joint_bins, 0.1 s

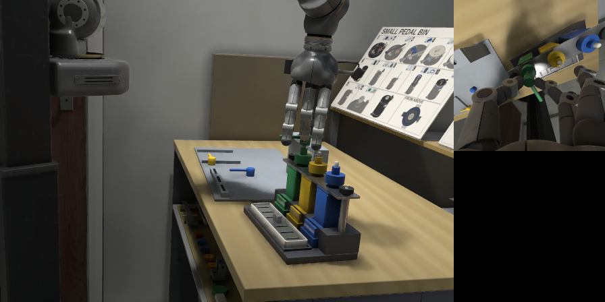R joints 34 39 -29 97 5 60 58, 377 -471 1030, -3 1 -100, -82 -57 2, 18, tips 0 -22 175, 30 95 176, 0 19 177, -30 95 176. Torso joints 866. Base. Camera -450 -1146 1234, 64 73 -24, 76 -65 6

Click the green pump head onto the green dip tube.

128 128 128 128 128 127 128 6 128 128 128 128 128 128 128 128 128 128 128 128 128 128 128 128
